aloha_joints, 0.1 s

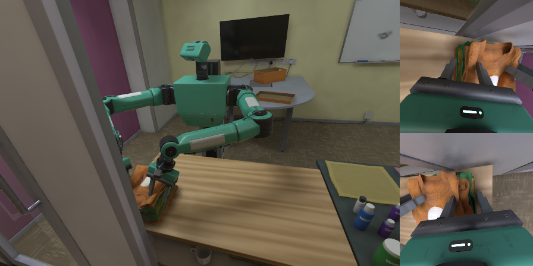R joints 96 38 -99 85 -87 62 -136, 729 -176 906, 29 27 -92, 9 -96 -25, 52. L joints 92 17 -93 76 -95 66 -122, 734 -13 907, 30 -26 -92, -8 -96 25, 52. Torso joints 539. Base. Camera 1183 331 1458, -83 -28 -48, -28 96 -7
[1.604, 0.298, -1.618, 1.326, -1.664, 1.150, -2.125, 0.47, 1.672, 0.670, -1.721, 1.486, -1.514, 1.088, -2.382, 0.47, 0.539, 0.000, 0.000, 0.000]

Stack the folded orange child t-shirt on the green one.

[1.606, 0.306, -1.617, 1.332, -1.663, 1.152, -2.128, 0.47, 1.673, 0.675, -1.719, 1.484, -1.511, 1.090, -2.390, 0.47, 0.539, 0.000, 0.000, 0.000]
